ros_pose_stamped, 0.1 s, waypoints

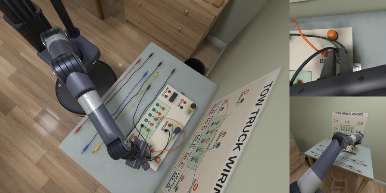R 791 -178 71, 54 15 -83, 25 -97 -1, 10. Base. Camera 708 -175 831, -13 29 -95, 80 59 7
pose: {position: {x: 0.7910, y: -0.1783, z: 0.0705}, orientation: {x: -0.948, y: -0.120, z: -0.292, w: 0.041}}
gripper: {position: 0.0099}
base: {forward: 0.0000, left: 0.0000, turn_left: 0.000}

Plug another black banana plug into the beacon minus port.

pose: {position: {x: 0.7897, y: -0.1788, z: 0.0673}, orientation: {x: -0.948, y: -0.120, z: -0.291, w: 0.040}}
gripper: {position: 0.0003}
base: {forward: 0.0001, left: -0.0004, turn_left: 0.001}
